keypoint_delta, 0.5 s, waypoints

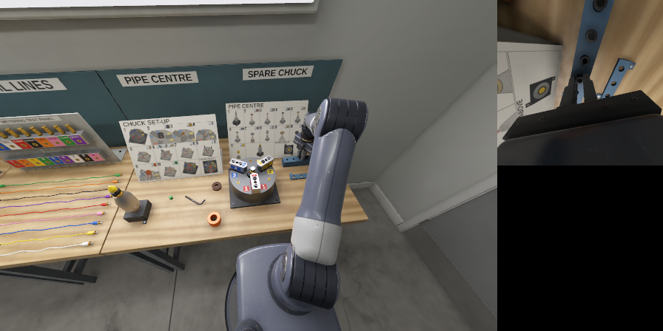R 276 641 597, 0 100 0, 60 0 -80, 14. Base. Head -5 50. Camera 699, 0 77 64, 100 0 0

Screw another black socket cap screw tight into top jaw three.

R499473500509500489493500512 B500500500
